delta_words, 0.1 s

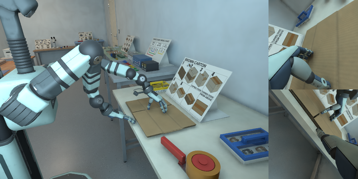R -108 512 734, 1 100 -2, 95 0 30, 23, tips 47 87 63, 22 118 85, 4 129 85, -15 121 82. L 111 480 838, 2 100 -1, -89 3 46, 81, tips 13 10 103, 18 -89 104, 3 -92 105, -11 -90 102. Base. Camera 1282, -2 38 93, 100 5 0

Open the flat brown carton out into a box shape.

R right 6 down 1 away 2 tipaway 0 close 1t500500500i500502497m500499502r500500500 L left 5 down 16 away 1 tipleft 2 close 7t501496500m499513502 B500500500
